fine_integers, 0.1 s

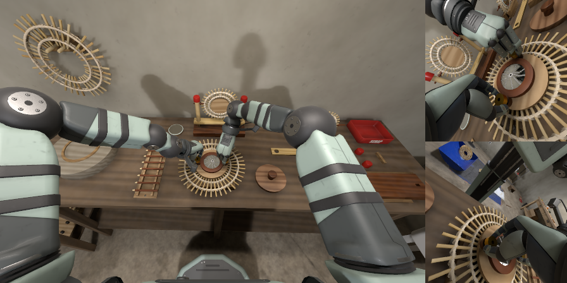R 507 -54 80, 0 0 -100, -90 44 0, 10, tips 14 24 104, 13 55 105, 6 38 53, -9 36 48. L 510 62 76, -2 0 -100, -83 56 1, 10, tips 12 -23 104, 13 -54 105, 5 -37 53, -8 -35 47. Base. Head 0 50. Camera 134 1 648, 63 0 -77, 0 -100 0
50708,-5366,8043,-16551,26664,-59,989,1358,2402,10411,1296,5513,10484,561,3789,5294,-855,3625,4759,51013,6248,7629,14711,-27621,-163,984,1213,-2339,10385,1265,-5423,10485,545,-3742,5320,-830,-3505,4720,0,0,0,-6,8787

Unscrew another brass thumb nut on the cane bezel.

50506,-5180,8061,-21438,22929,-41,0,1258,3101,10211,1396,4913,10284,563,3812,5265,-853,3639,4739,51043,6298,7751,19846,-24258,-61,0,1413,-3039,10185,1365,-4723,10285,543,-3751,5322,-830,-3581,4646,0,9,0,-7,8788
